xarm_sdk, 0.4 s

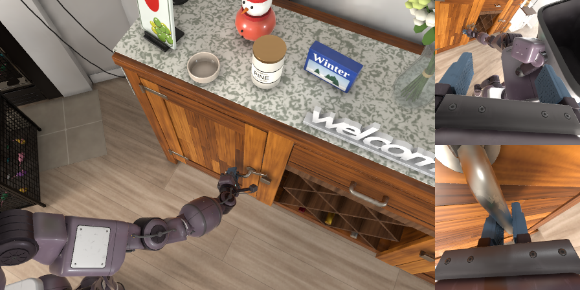R 432 -845 425, 77 -44 -45, -57 -17 -80, 16. L 498 119 1188, -30 -94 -19, -89 20 42, 94. Camera -42 -703 1805, 41 -8 -91, -29 -95 -5
right.set_servo_cartesian([431.8, -845.3, 424.8, -119.6, -22.8, -107.5])
right.set_gripper_position(144)
left.set_servo_cartesian([497.8, 118.9, 1188.0, 114.0, -62.9, -39.2])
left.set_gripper_position(850)

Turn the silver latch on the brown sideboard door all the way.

right.set_servo_cartesian([418.4, -859.5, 406.8, -131.7, -37.9, -102.5])
right.set_gripper_position(0)
